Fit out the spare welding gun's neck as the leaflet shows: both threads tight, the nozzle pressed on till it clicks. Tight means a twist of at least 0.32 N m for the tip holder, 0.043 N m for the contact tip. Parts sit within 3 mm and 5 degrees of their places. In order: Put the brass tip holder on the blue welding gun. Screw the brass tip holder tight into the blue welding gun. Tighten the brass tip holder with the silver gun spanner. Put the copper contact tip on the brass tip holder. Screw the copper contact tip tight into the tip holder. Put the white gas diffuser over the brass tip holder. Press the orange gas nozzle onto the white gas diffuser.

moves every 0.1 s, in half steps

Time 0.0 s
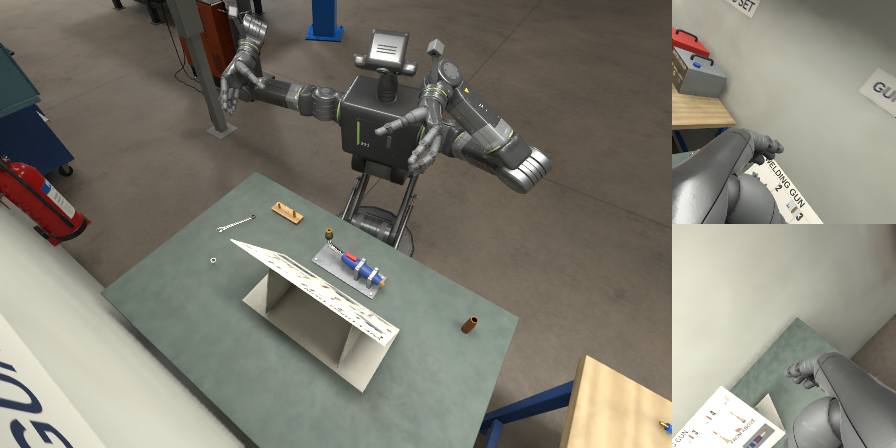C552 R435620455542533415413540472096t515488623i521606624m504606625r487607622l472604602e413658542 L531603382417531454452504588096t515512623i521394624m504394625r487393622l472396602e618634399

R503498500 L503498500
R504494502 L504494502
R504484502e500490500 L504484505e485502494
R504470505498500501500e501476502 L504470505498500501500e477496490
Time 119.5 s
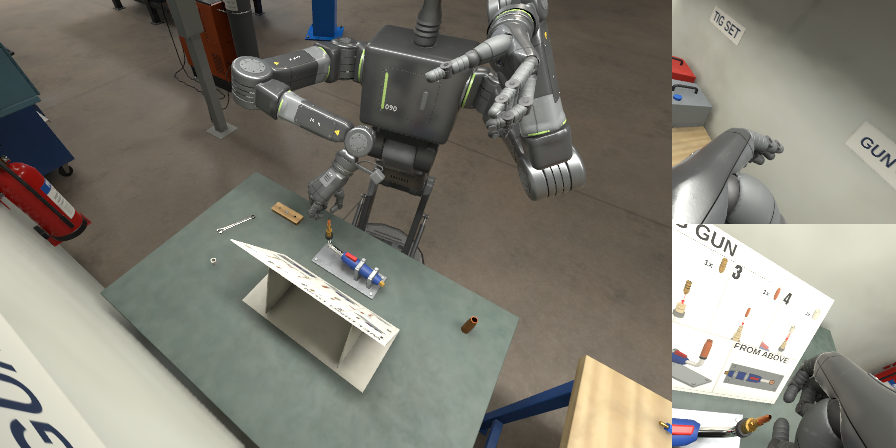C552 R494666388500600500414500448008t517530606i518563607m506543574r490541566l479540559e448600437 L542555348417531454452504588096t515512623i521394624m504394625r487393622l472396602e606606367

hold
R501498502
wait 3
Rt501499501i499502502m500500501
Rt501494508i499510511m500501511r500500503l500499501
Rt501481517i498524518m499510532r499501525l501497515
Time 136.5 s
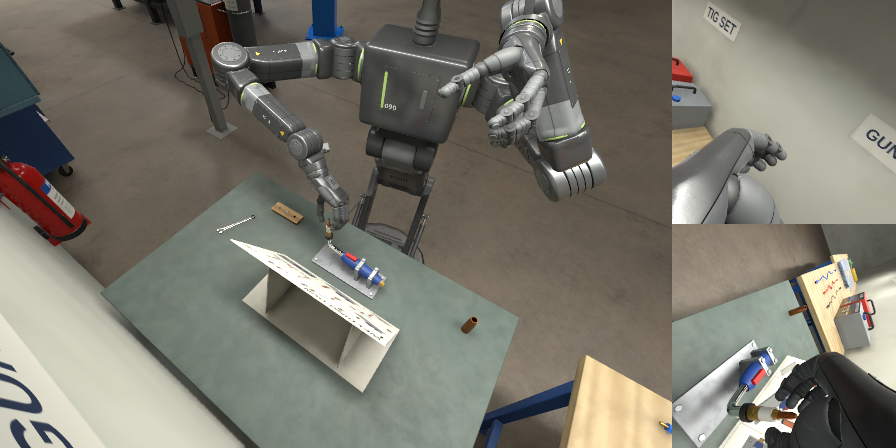C552 R496673389480592465591504459029t515525624i521569625m503568625r487568621l473571610e430604464 L547561346417537459458505591079t515501624i521407626m504406625r488405622l472403606e616607368

R494430509 L571582474513532470500t500488500i500511500m500512500r500512500l501506503e632536528
R483432523 L568596473512540463500t500488500i500511500m500512500r500512500l501508503
R457442546501500502500e480472573 L560602477510544457500t500488500i500511500m500512500r500512500l500512502
R436456564501500504500e477486595 L551604478509544456500t500489500i500511500m500512500r500512500l500514501
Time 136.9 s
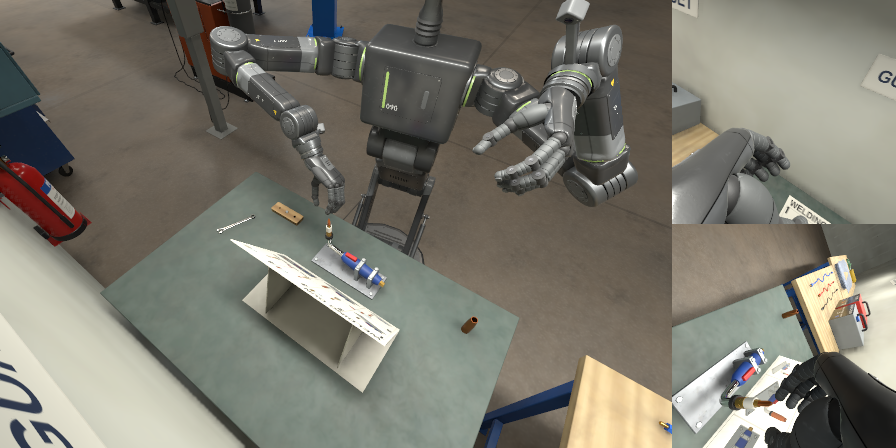C552 R491660394479592466591505459029t515525624i521569625m503568625r487568621l473571610e428597473 L561581341422561486486505599049t515486624i521422626m504422625r488421622l473416610e639616374

R419472579501502504500e477504618 L547606482505544454500t500491500i500505500m500505500r500505500l500511500
R413488587501502504500e482522632 L542606483500544454500t500498500i500504500m500504500r500504500l500504500
R411498591502502503500 L542608483496544455500t500498500l500503500
R411502591504500505500 L541610484493542455500t500495499i500505499m500503499
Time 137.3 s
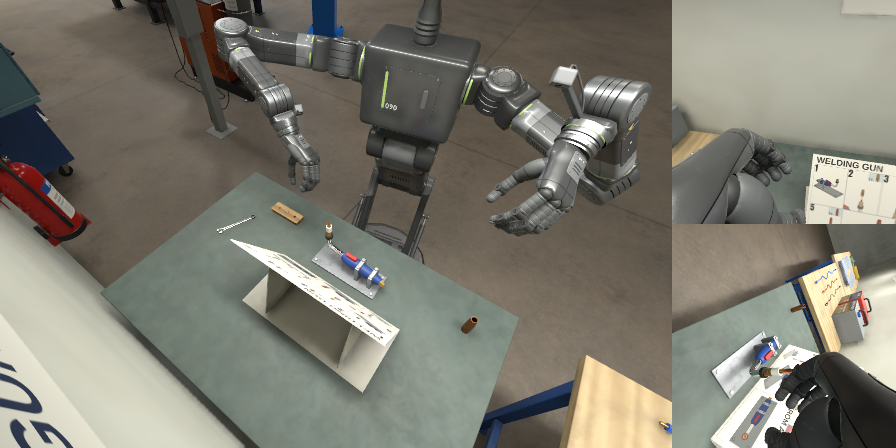C552 R474658411477591466591507458029t515525624i521569625m503568625r487568621l473571610e424601499 L570604338443582507517504598037t515480624i521428626m504427625r488427622l473424609e651623381

R414506588502500506500 L539612485492542456500t500499500i500501500m500501500l500501500e525532523
R416506584502502506500 L536614485487544457500l500501500
R427508573 L535614486483544458500t500501500
R438508560502500503500 L533614487481544459500i500499500
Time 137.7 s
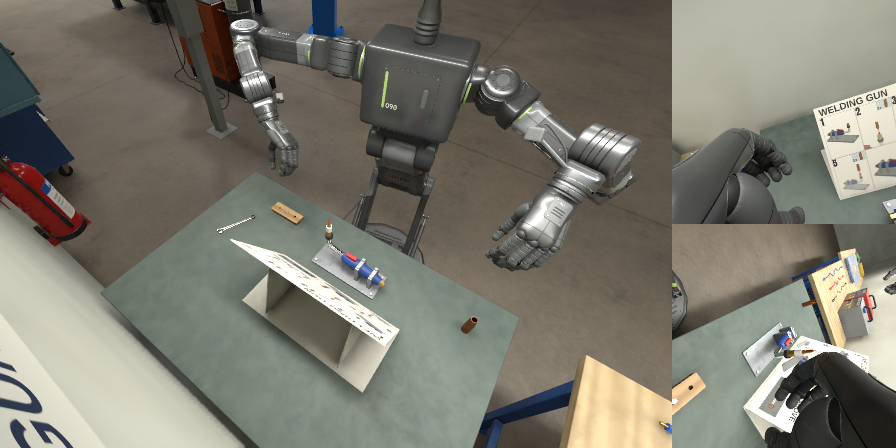C552 R458659427474590466590510458029t515525624i521569625m503568625r487568621l473571610e429610523 L578628335473596511547503588036t515479624i521428626m504428625r488427622l472425609e656628386

R458506540502500503500 L532618489478542461500
R475502524 L528618491474542462500
R489500508 L528622494470544465500
L526622495469544466500
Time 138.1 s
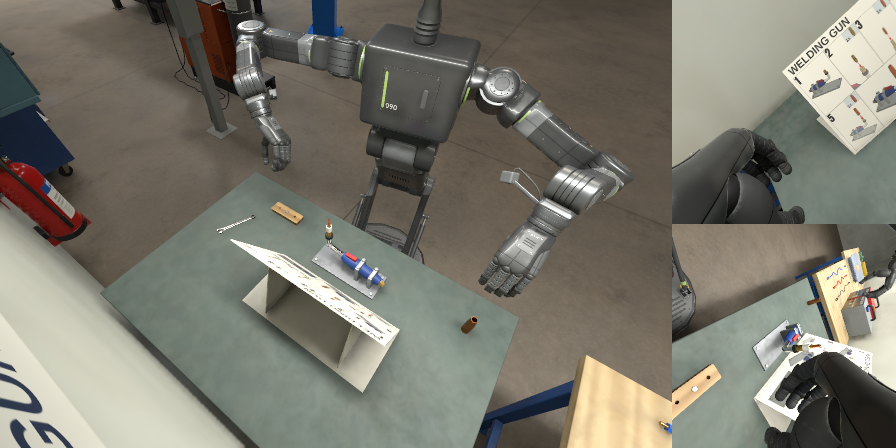C552 R453660431473590467590511458029t515525624i521569625m503568625r487568621l473571610e432613531 L585652333500600497572502570036t515478624i521428626m504428625r488427622l472425609e662632392

L526624495467544470500
L524622495467542473500
L519614498467538477500
L517604499471534482500
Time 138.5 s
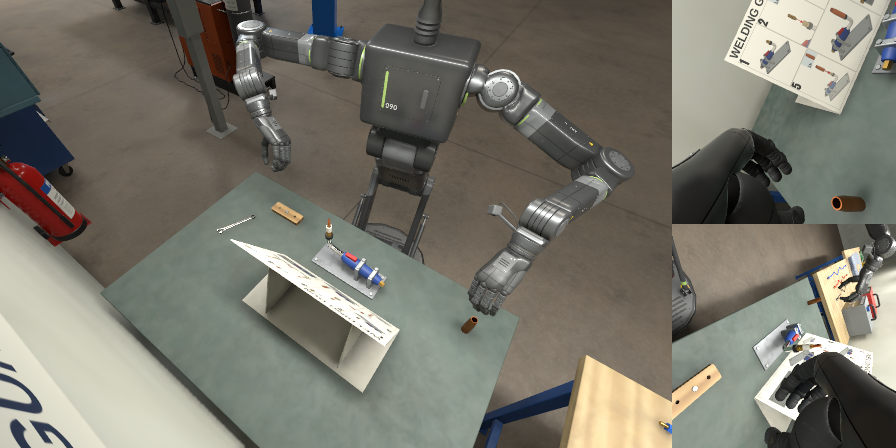C552 R454660431473590467590511458029t515525624i521569625m503568625r487568621l473571610e432613530 L590676331514595473589501546036t515478624i521428626m504428625r488427622l472425609e667635399

L513588500479526489500
L512570499485516494500
L506554498492508496500
L506548498495504496500
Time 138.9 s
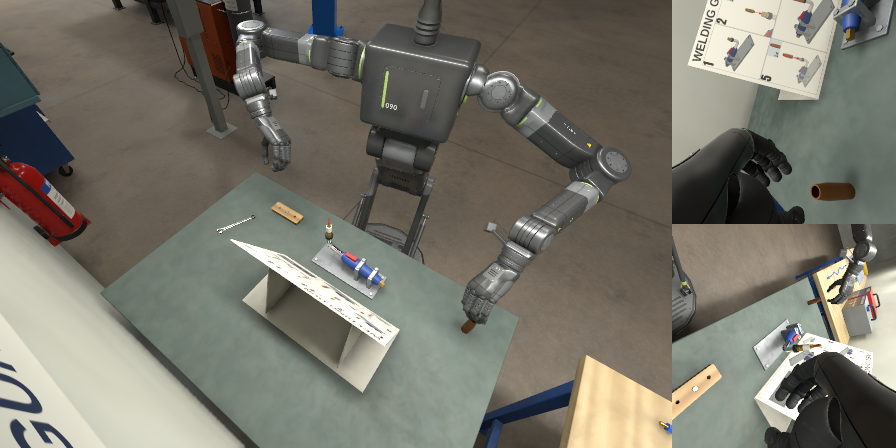C552 R454660431473590467590512458029t515525624i521569625m503568625r487568621l473571610e432613530 L592690331515592463593500536036t515478624i521428626m504428625r488427622l472425609e669637403

L504536499
L502522499497502500500
L500510500
hold
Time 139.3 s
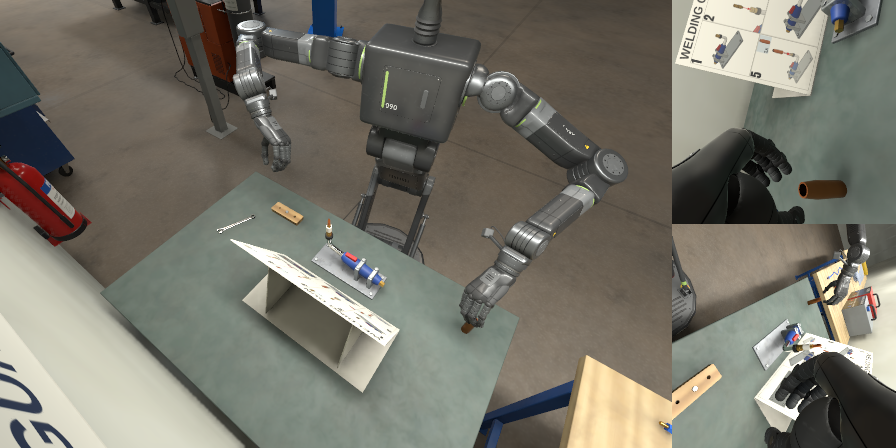C552 R454660431473590467590512458029t515525624i521569625m503568625r487568621l473571610e432613530 L593694331515591461594500535036t515478624i521428626m504428625r488427622l472425609e669639404

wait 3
R499500498
L500498497
R499500498
hold
hold
L500510500
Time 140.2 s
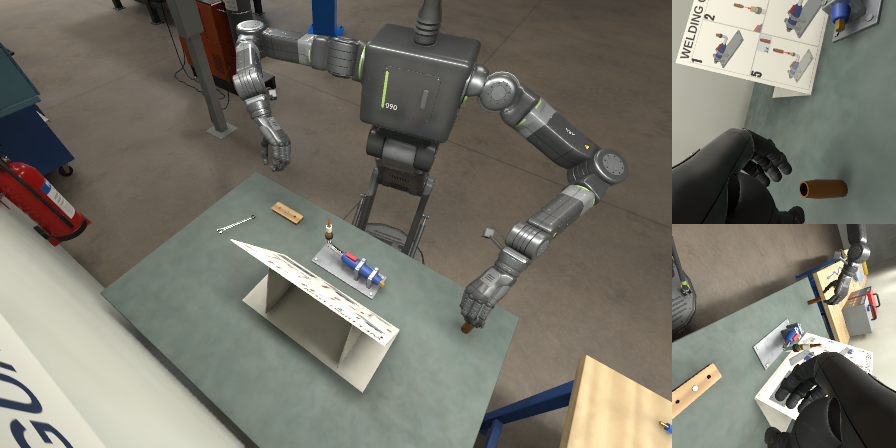C552 R453660431473590467590512458029t515525624i521569625m503568625r487568621l473571610e431613530 L593694331515591461594500535036t515478624i521428626m504428625r488427622l472425609e669639403

L499520498
L499532498
L499538498
L500540500
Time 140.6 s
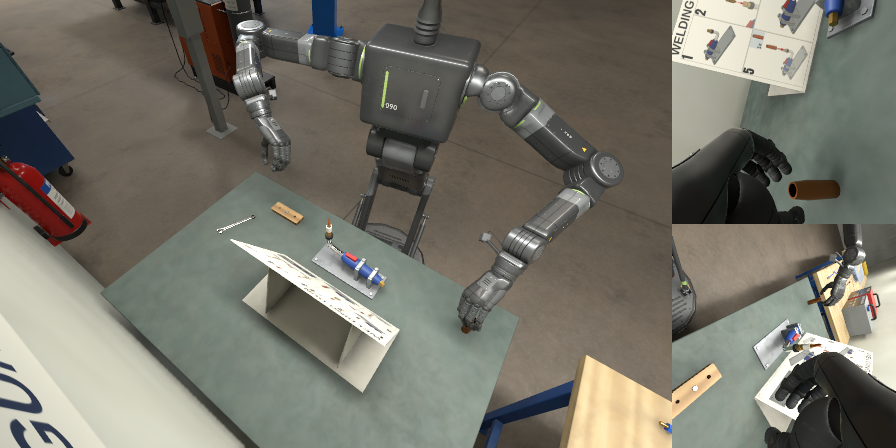C552 R453660431473590467590512458029t515525624i521569625m503568625r487568621l473571610e431613530 L593700330515591461594500535036t515478624i521428626m504428625r488427622l472425609e668642404

L500538500
L500528500
L500522500
hold
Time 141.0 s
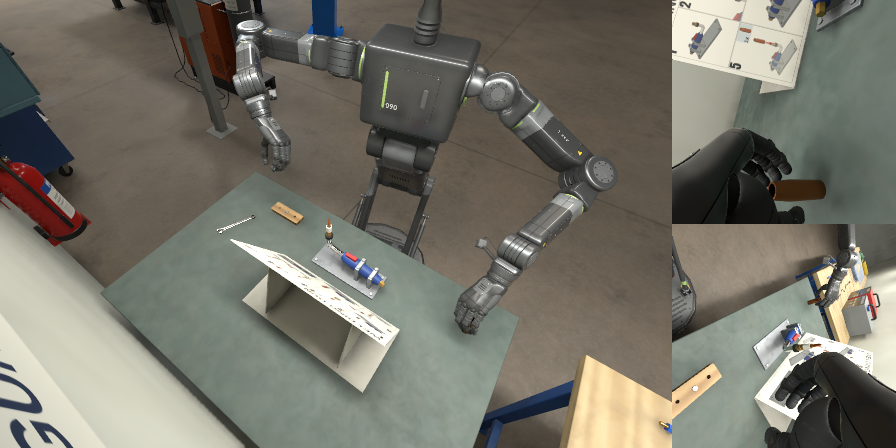C552 R453660431473590467590512458029t515525624i521569625m503568625r487568621l473571610e431613530 L593706330515591461594500535036t515478624i521428626m504428625r488427622l472425609e667645404

hold
hold
L500500500t500496500i500506500m500505500r500505500l500504500
hold
Lt500496500i500506500m500505500r500505500l500505500
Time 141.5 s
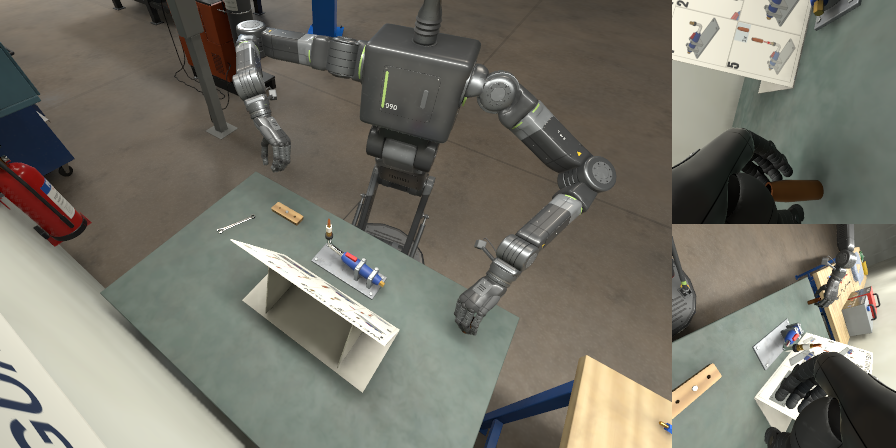C552 R453660431473590467590512458029t515525624i521569625m503568625r487568621l473571610e431613530 L593707330515591461594500535029t515476624i521432626m504432625r488431622l472428609e666645404

Lt500497500i500506500m500505500r500505500l500505500
Lt500497500i500506500m500505500r500505500l500505500
Lt500497500i500506500m500505500r500505500l500505500
Lt500496500i500506500m500505500r500505500l500506500
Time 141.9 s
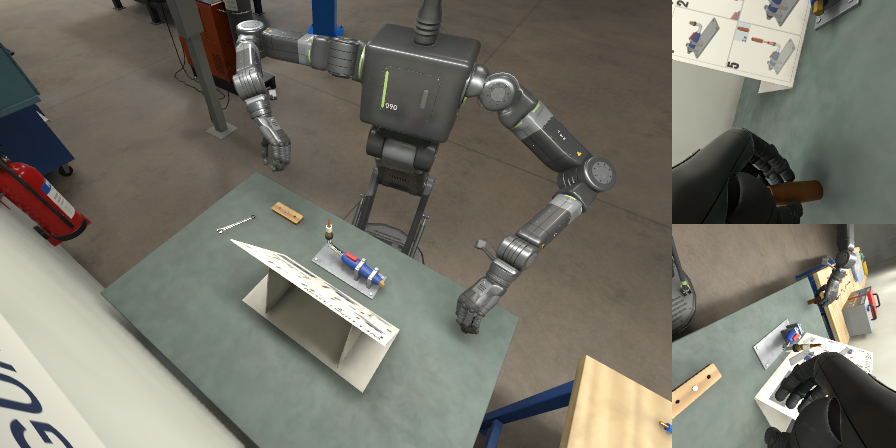C552 R453660431473590467590512458029t515525624i521569625m503568625r487568621l473571610e431613530 L592707330515591461594500535020t515473624i521438626m504438625r488437622l472434609e666645404

Lt500501500i500501499m500505500r500505500l500506500
Lt500498500i500503499m500501500r500507500l500507500
Lt500492498i500505498m500500499
L502496499i500504499
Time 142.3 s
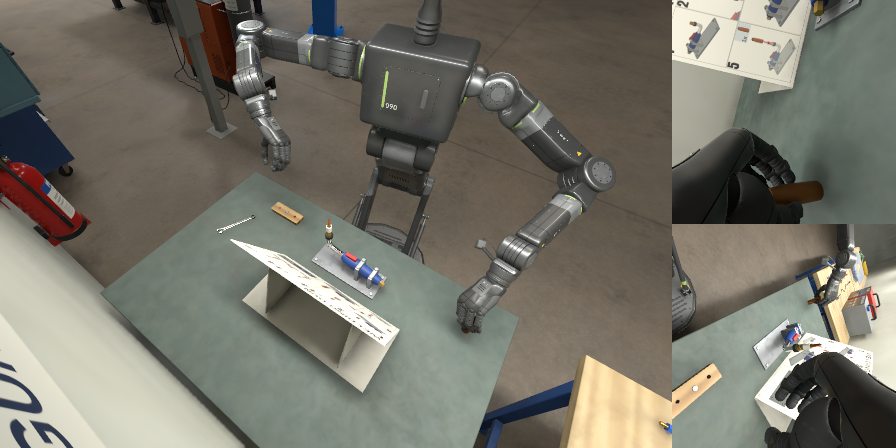C552 R453660431473590467590511458029t515525624i521569625m503568625r487568621l473571610e431613530 L592707330515591461594500535018t515473625i521440626m504439626r488444622l472443610e666645404

L502490499t500492498i500505499m500502499r500502500l500502500
L499478498m500504499
L499470498
L499474498t501493499
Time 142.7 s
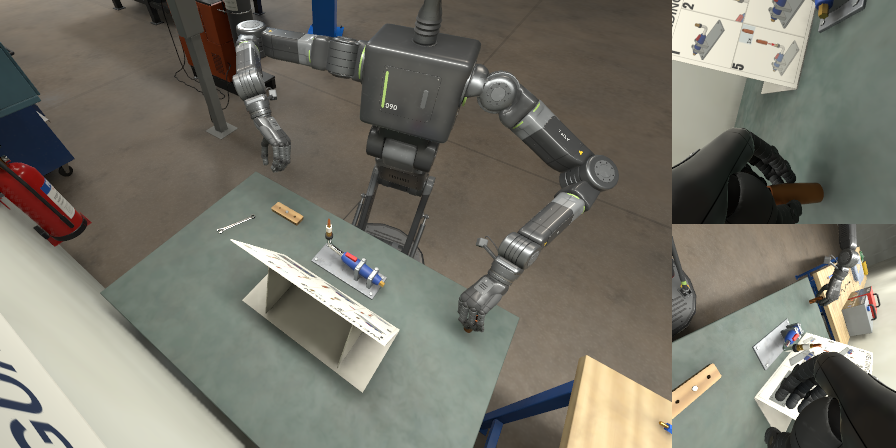C552 R453660431473590467590512458029t515525624i521569625m503568625r487568621l473571610e431613530 L593704330515591461594500535017t515472624i522440626m504439626r488446622l472444610e667644404

L500484500
Lt501492498
hold
hold
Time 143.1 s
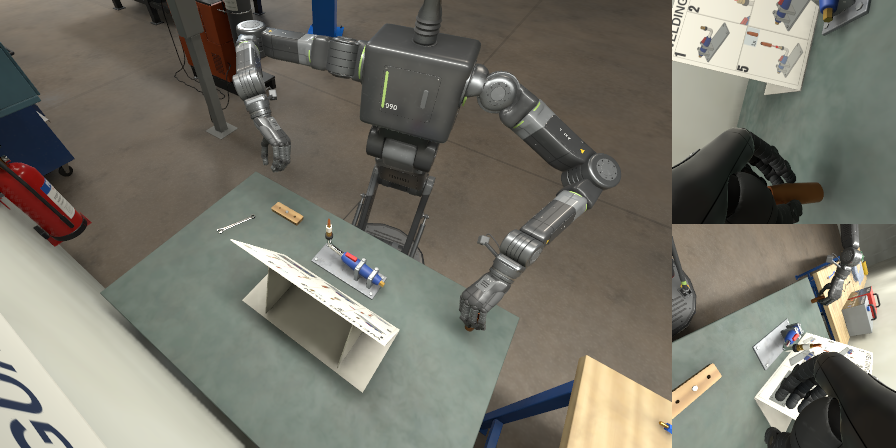C552 R453660431473590467590512458029t515525624i521569625m503568625r487568621l473571610e431613530 L593702330515591461594500535017t515472624i522440626m504439626r488446622l472444610e668643404

L492486503500502500500
L484470509500504500500
L471442517500510500500
L458426527502518499500
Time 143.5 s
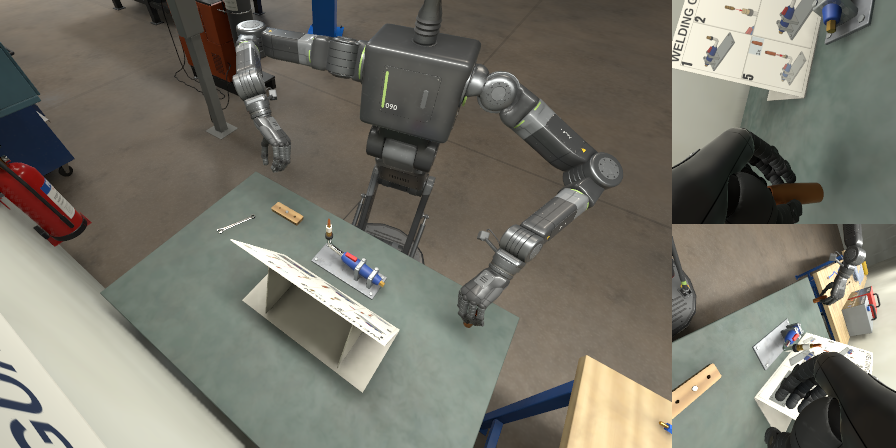C552 R453660431473590467590512458029t515525624i521569625m503568625r487568621l473571610e431613530 L590697332514591461595500532017t515472624i522440626m504439626r488446622l472444609e668641403

L441412535500524500500
L432416542502528499500
L425418547500530500500
L420424551502532499500
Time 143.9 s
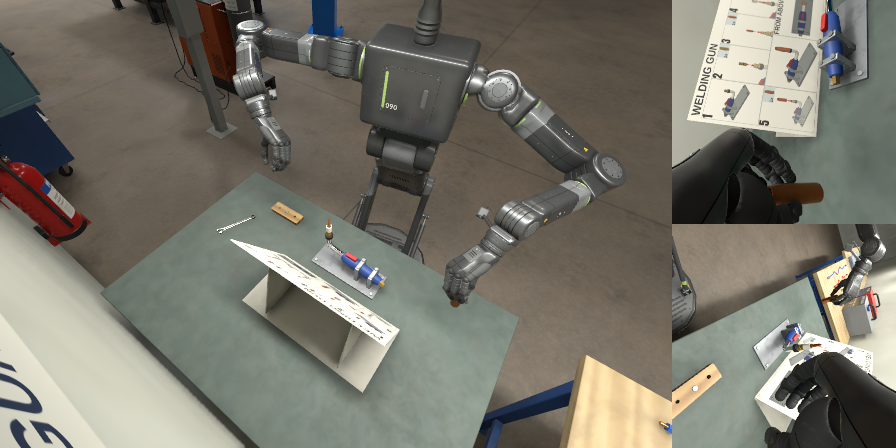C552 R453660431473590467590512458029t515525624i521569625m503568625r487568621l473571610e431613530 L576680340507591459599499514017t515472624i522440626m504439626r488446622l472444609e665639398

L418432550500530500500
L414436553500530500500
L413442554500530500500
L411446555502530499500
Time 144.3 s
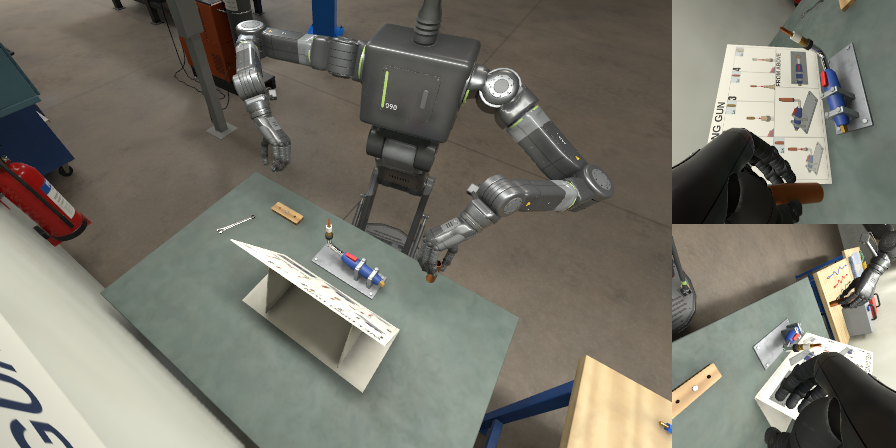C552 R453660431473590467590512458029t515525624i521569625m503568625r487568621l473571610e431613530 L559667351498591458600499493017t515472624i522440626m504439626r488446622l472444609e654642390

L410450556502530499500
L408452558500532500500
L405456557500532500500
L405460557500530500500
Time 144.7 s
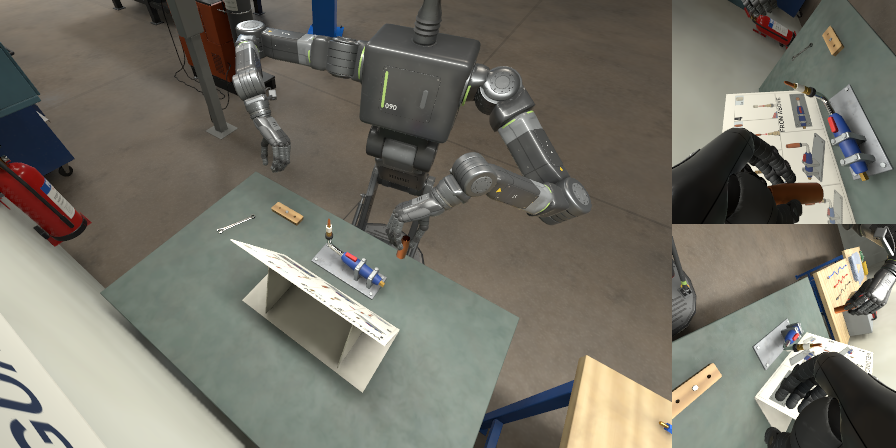C552 R453660431473590467590512458029t515525624i521569625m503568625r487568621l473571610e431613530 L540658362490591459596498472017t515472624i522440626m504439626r488446622l472444610e637644381

L405464560501530502500
L403470561501530502500
L402476562500532500500
L403484561500530500500
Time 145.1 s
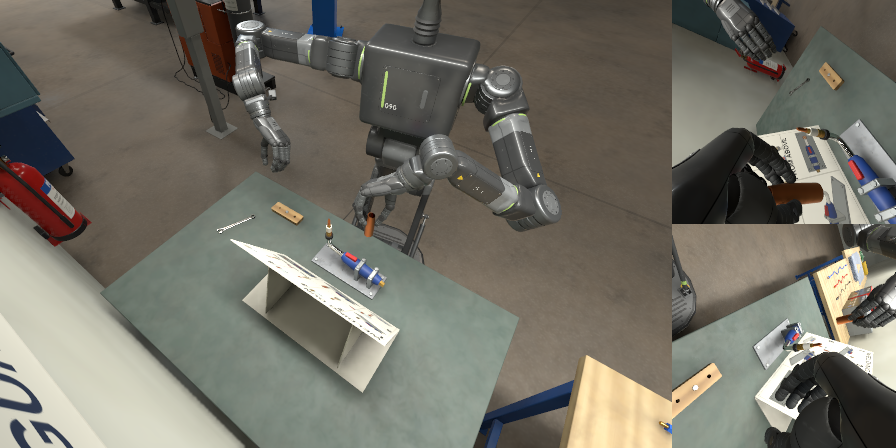C552 R453660431473590467590512458029t515525624i521569625m503568625r487568621l473571610e431613530 L520652375482591463588498452017t515472624i522440626m504439626r488446622l472444610e616643374

L408494558500528500500
L413502554500524500500
L430510546498516501500
L447516536500510503500
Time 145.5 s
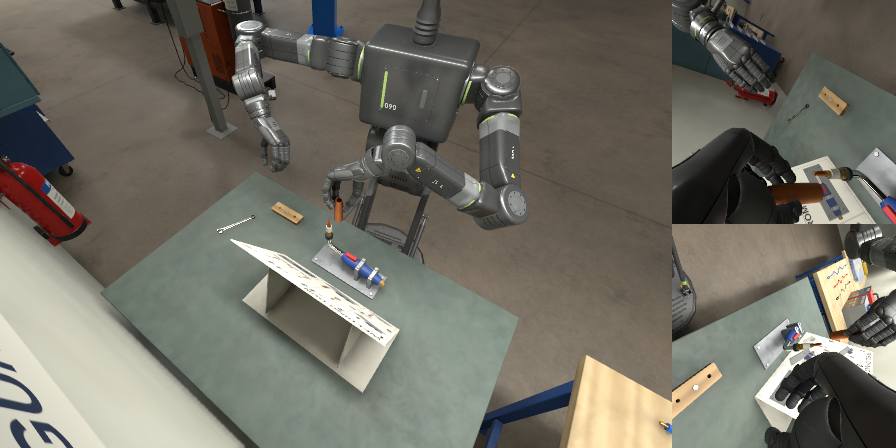C552 R453660431473591467590511458029t515525624i521569625m503568625r487568621l473571610e431613530 L501652386477591466579497438017t515472624i522440626m504439626r488446622l472444610e597642374

L467516523
L484510512
hold
L501500502
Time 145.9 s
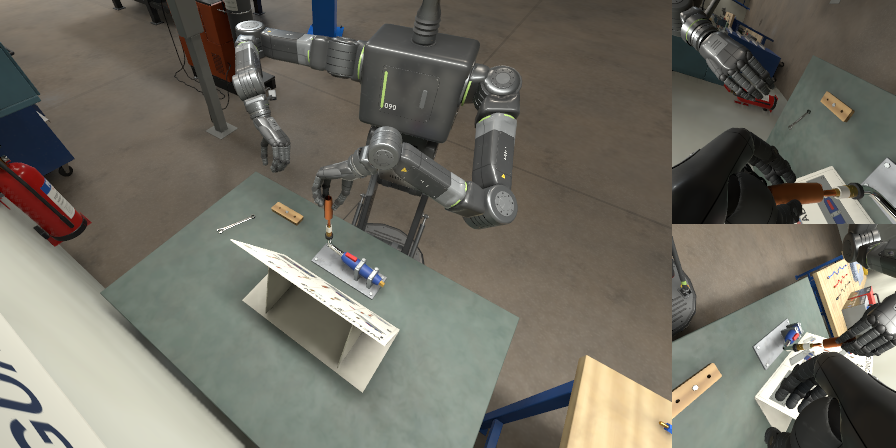C552 R453660431473590467590511458029t515525624i521569625m503568625r487568621l473571610e431613530 L496655389475591467577498437017t515472624i522440626m504439626r488446622l472444610e593644376

hold
hold
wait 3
L506498501
hold
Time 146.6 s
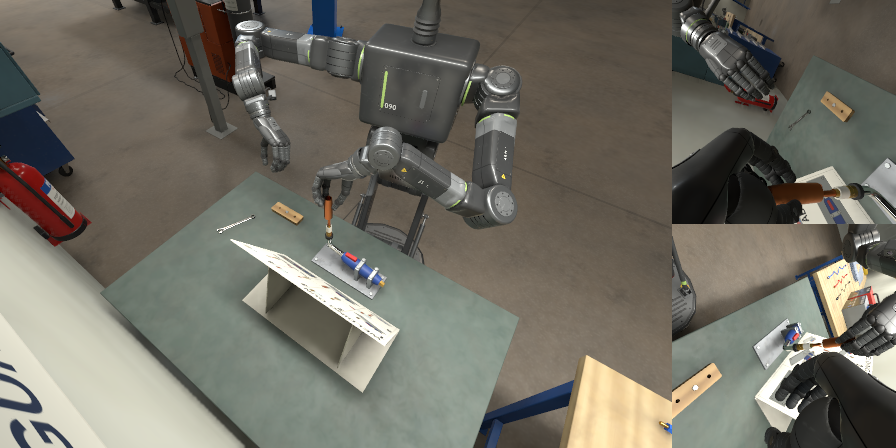C552 R453660431473590467590511458029t515525624i521569625m503568625r487568621l473571610e431613530 L496655389475591467577498437017t515472624i522440626m504439626r488446622l472444609e593644376

hold
hold
L504500495502500499500
L505504494
L504506495
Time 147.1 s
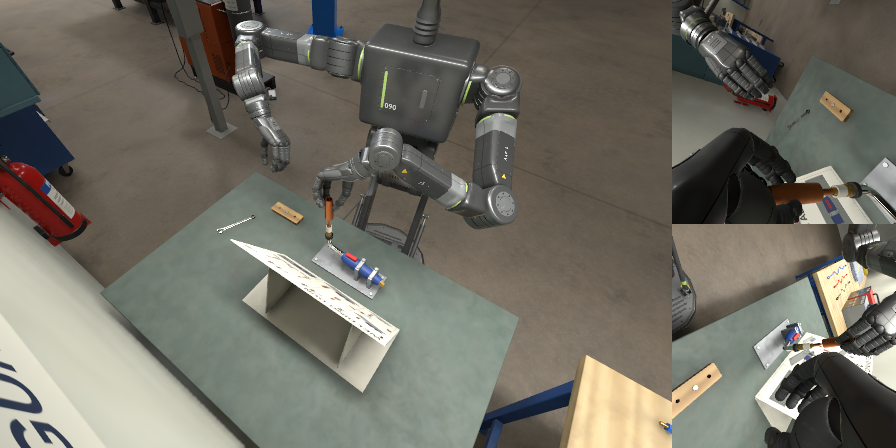C552 R453660431473590467590511458029t515525624i521569625m503568625r487568621l473571610e431613530 L497655388476591467577498437017t515472624i522440626m504439626r488446622l472444610e594644376

L502510499
L502518499
L503524500
L503528500
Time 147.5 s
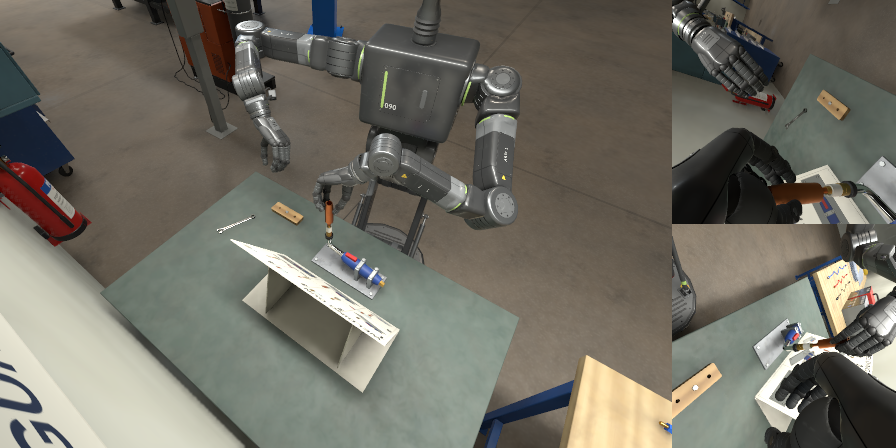C552 R453660431473590467590511458029t515525624i521569625m503568625r487568621l473571610e431613530 L497659388476591467577498437017t515472624i522440626m504439626r488446622l472444610e595646376

L503528500
L503530500t502492498i499506498m500504498
L503530500
L503530500
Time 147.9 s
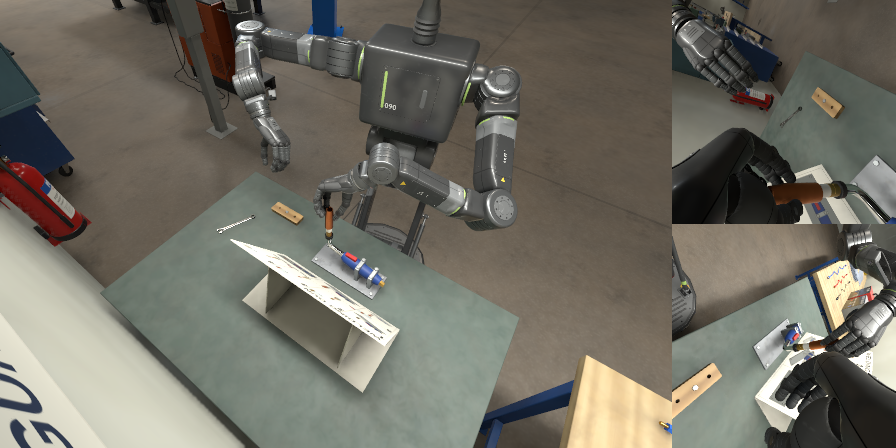C552 R453660431473590467590511458029t515525624i521569625m503568625r487568621l473571610e431613530 L497665388476591467577498437017t516472624i521440626m504440625r488446622l472444609e596649378

L503528500
L503524500
L503516500t500492499m501503499
L503508500
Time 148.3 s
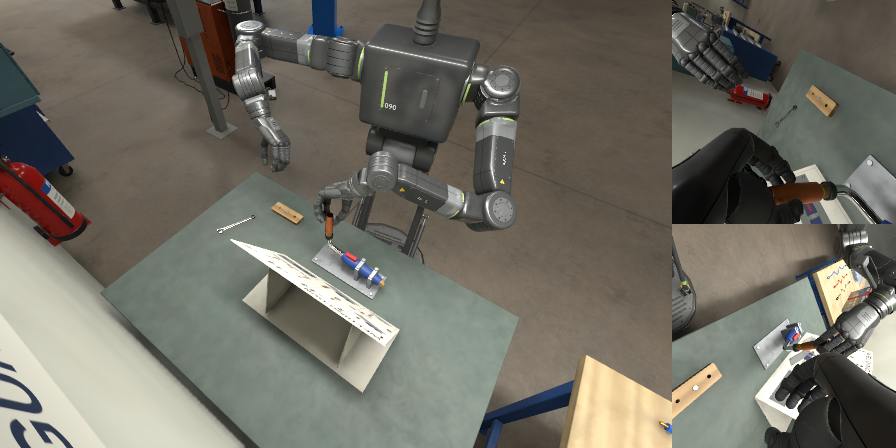C552 R453660431473590467590511458029t515525624i521569625m503568625r487568621l473571610e431613530 L497671388476591467577498437017t517472624i521441626m504440625r488446622l472444610e598652379

hold
hold
L503502500t500489497i499506498
L503504500t501480493i499511496m500505497
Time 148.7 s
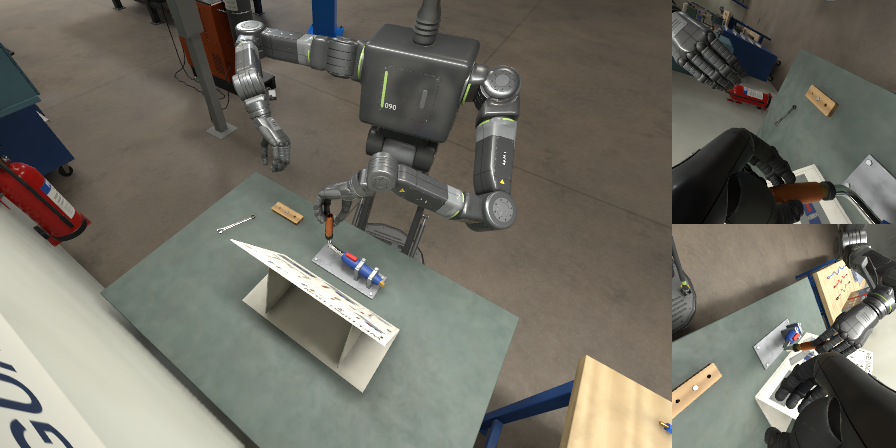C552 R453660431473590467590511458029t515525624i521569625m503568625r487568621l473571610e431613530 L497671388476591467577498437017t516472625i521441626m505440625r488446622l472444609e598652379

L502508499t502471489i499516494m500508496
L502510499m500509496
L502512499i499518494m500511496r500501500l501501500
L502516499
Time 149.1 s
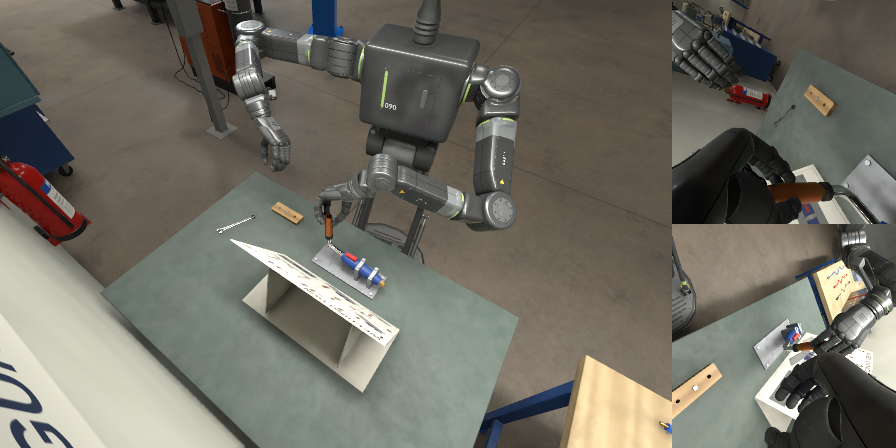C552 R453660431473590467590511458029t515525624i521569625m503568625r487568621l473571610e431613530 L497673388476591467577498437014t516469624i521441626m504439626r488447622l472445610e598653380

L503514498i499518493
L503514498
L503518498
L503520498
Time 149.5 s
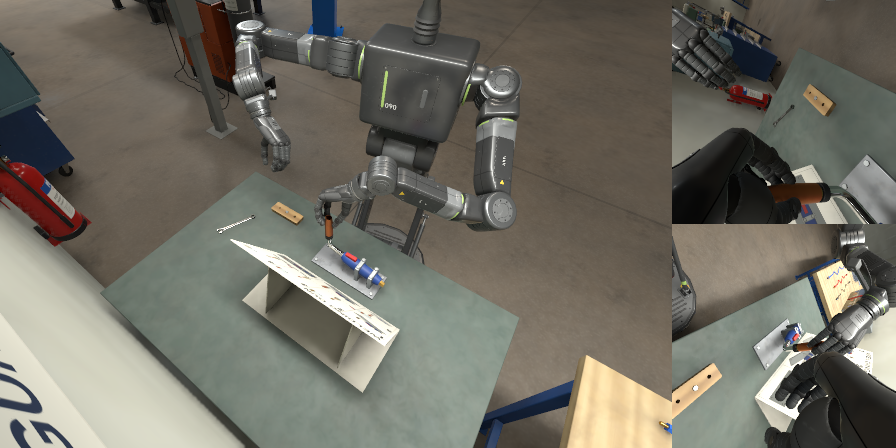C552 R453660431473590467590511458029t515525624i521569625m503568625r487568621l473571610e431613530 L497674389475591467577498437014t515469624i520442626m503439626r488447622l473445609e598654380

L502520496
L502520496
Lt503473490i500515494m502511495
L502512496502500499500
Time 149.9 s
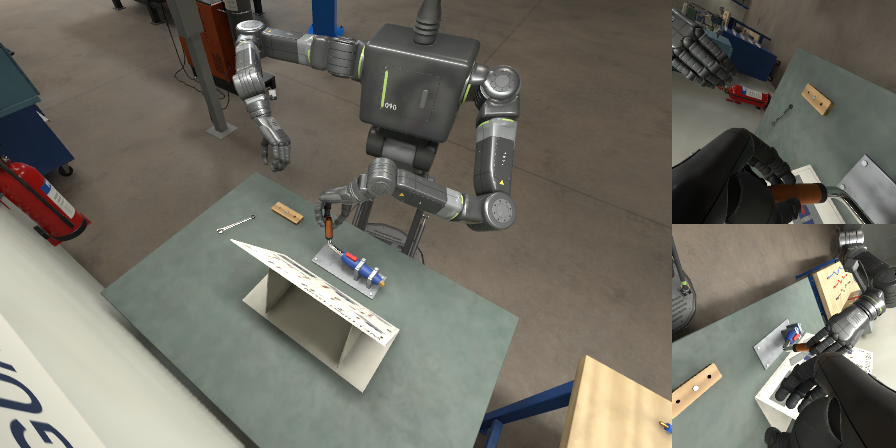C552 R453660432473590467590511458029t515525624i521569625m503568625r487568621l473571610e431613530 L497675389475591467577498437013t515469624i521443626m503439626r488447622l473445609e599654381

L502512496
hold
hold
L502506496
L502500496
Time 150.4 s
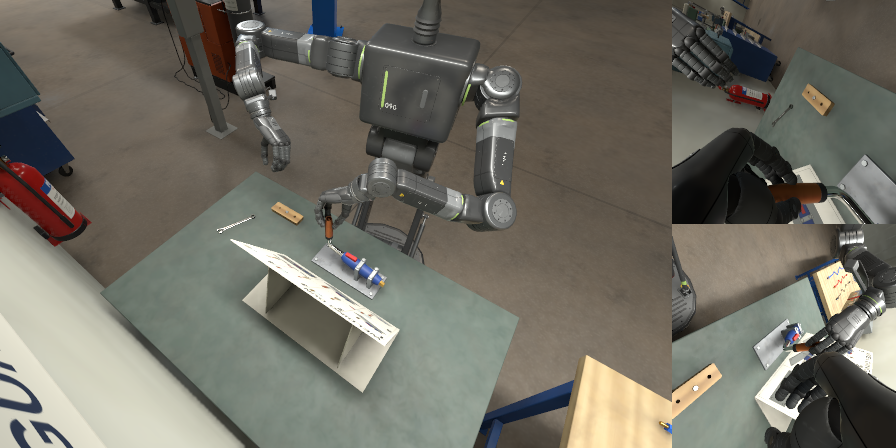C552 R453660431473590467590511458029t515525624i521569625m503568625r487568621l473571610e431613530 L497675389475591467577498437013t515469624i522443625m504439626r488447622l473445609e599654380

L502496496
L503492498
L502492499
hold
hold
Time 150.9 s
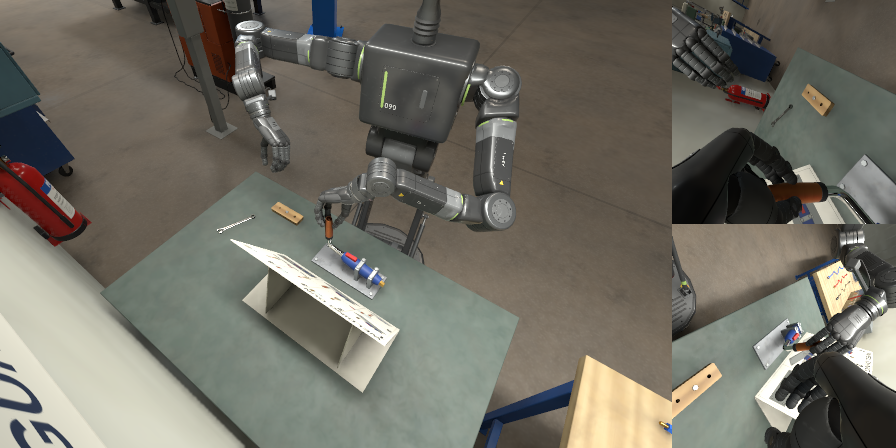C552 R453660431473590467590511458029t515525624i521569625m503568625r487568621l473571610e431613530 L497675388476592468577498437013t516469624i523443626m504439626r488447622l473445609e598654380

L502494499t500486496i498508497m500507497
Lt499500500i500501500m500501500
Lt500501500i500499500m500499500r500499500l500499500
Lt500501500i500499500m500498500r500498500l500498500
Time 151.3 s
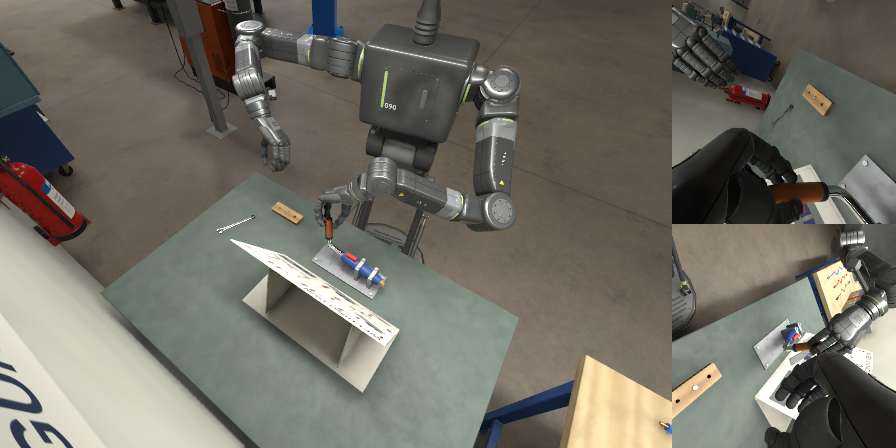C552 R453660431473590467590511458029t515525624i521569625m503568625r487568621l473571610e431613530 L497674388476591468577498437017t517471625i523440626m504437627r488447622l473445609e598653380

Lt500501499i500499499m500498499r500497500l500497500
Lt500502499i500498499m500497499r500496500l500496500
Lt499507499i500489499m500493499r500492499l500488500
L503500500t499509500i499485499m500492499r500487500l500484500
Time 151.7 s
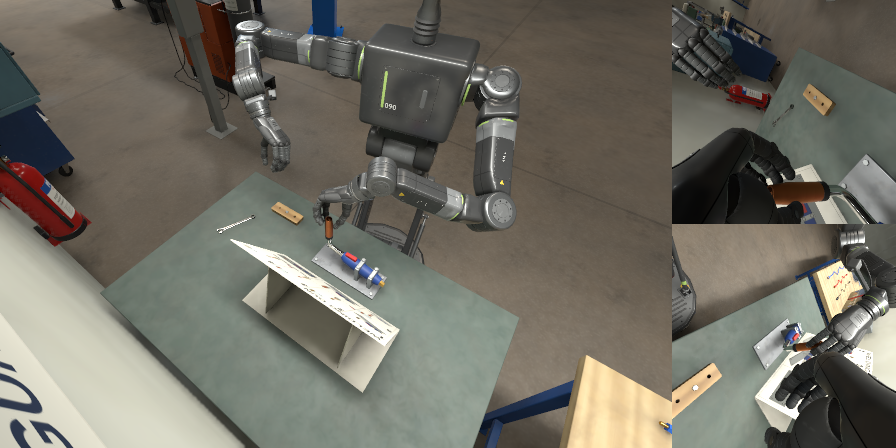C552 R453660431473590467590511458029t515525624i521569625m503568625r487568621l473571610e431613530 L497674388476591468577498437028t516476624i523433625m504432625r488440621l473436610e598653380

Lt499505501i498491500m500494500l500488500
Lr500490500l500493500
Lr500494500
L504496499i500501500
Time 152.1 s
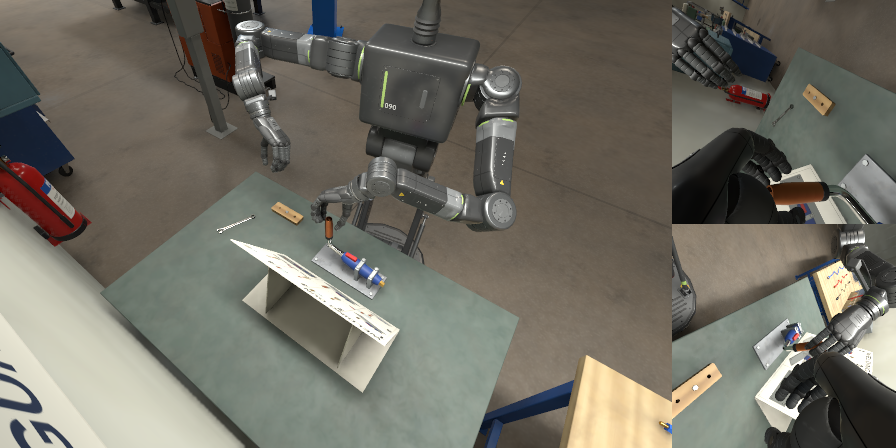C552 R453660431473590467590511458029t515525624i521569625m503568625r487568621l473571610e431613530 L497674388476591468577498437037t515479625i521427625m504427625r488428622l473426610e598653380

L504486499
L503472500
L506454501
L510436500
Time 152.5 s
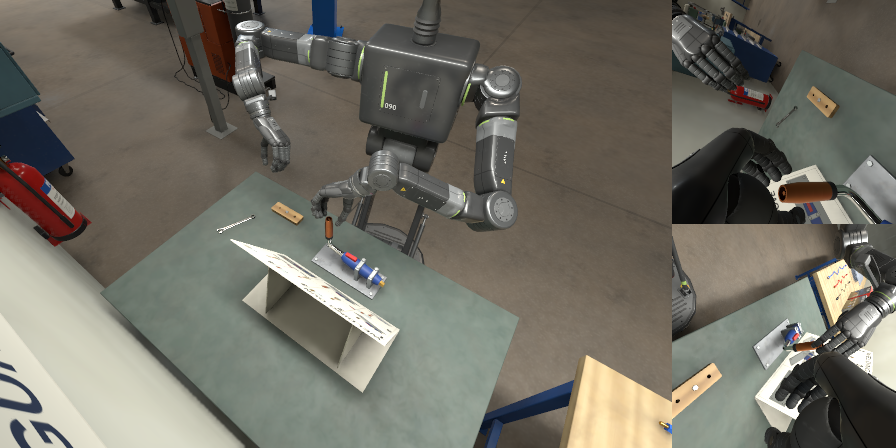C552 R453660431473590467590511458029t515525624i521569625m503568625r487568621l473571610e431613530 L498668388476591468577498436036t515479625i521428625m504427625r488427622l473426610e598651379

L525424496
L546422495
L571432494
L588450493
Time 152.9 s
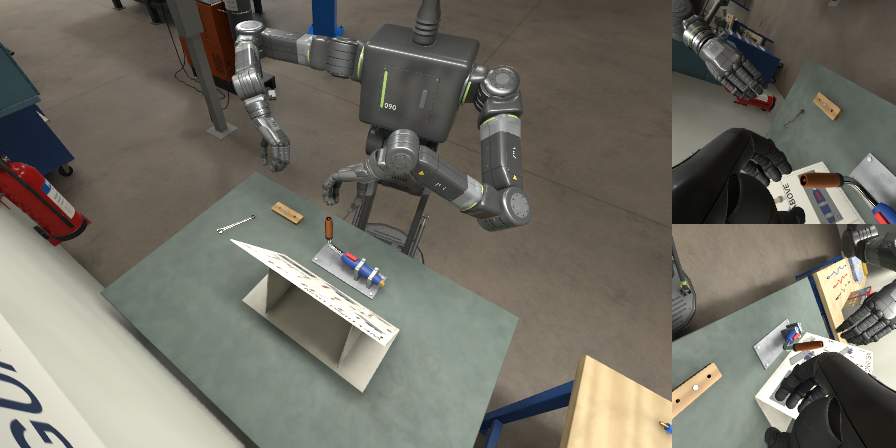C552 R453660431473591467590511458029t515525624i521569625m503568625r487568621l473571610e431613530 L508654387475591467577498437036t515479625i521428625m504427625r488427622l473426610e602645375

L594468491
L587484492
L566494495
L542500496
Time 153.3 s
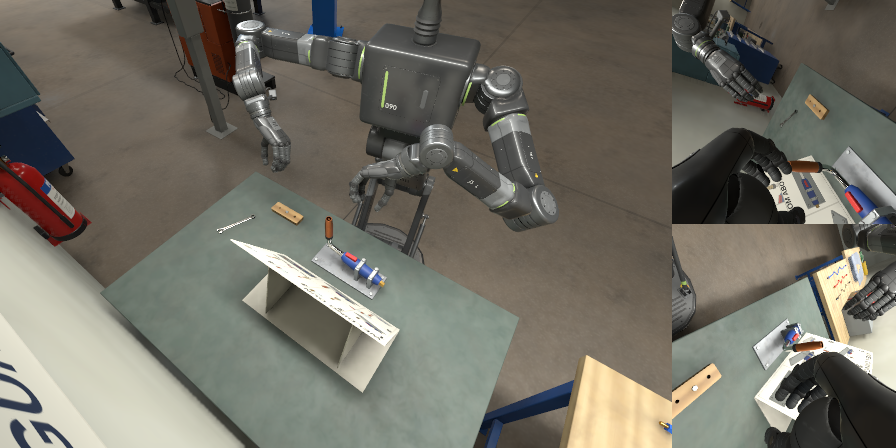C552 R453660431473590467590511458029t515525624i521569625m503568625r487568621l473571610e431613530 L523651386475591467577498437036t515479625i521428625m504427625r488427622l473426610e617643375

L520502497
L509502498
hold
hold
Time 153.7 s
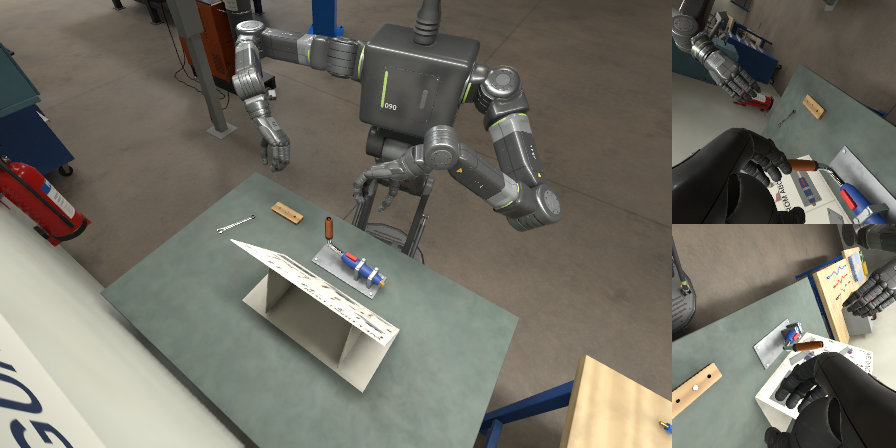C552 R453660431473590467590511458029t515525624i521569625m503568625r487568621l473571610e431613530 L524651386476591468577498436036t515479625i521428625m504427625r488427622l473426610e619643375

hold
hold
hold
hold
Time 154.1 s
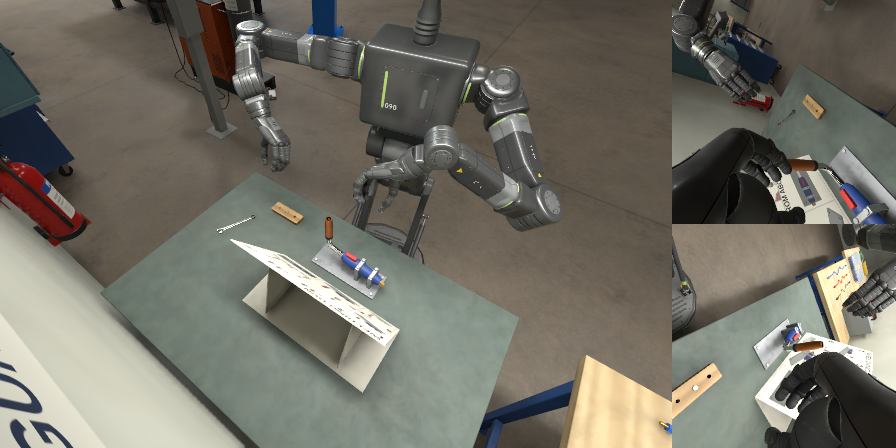C552 R453660431473590467590511458029t515525624i521569625m503568625r487568621l473571610e431613530 L525651386476591468577498437036t515479625i521428625m504427625r488427622l473426610e619643375

hold
hold
hold
hold
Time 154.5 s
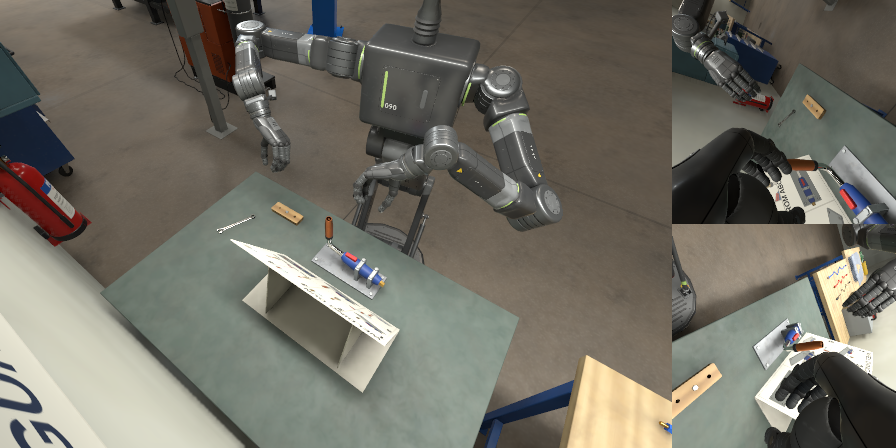C552 R453660431473590467590511458029t515525624i521569625m503568625r487568621l473571610e431613530 L524651386476591468577498437036t515479625i521428625m504427625r488427622l473426610e619643375

done
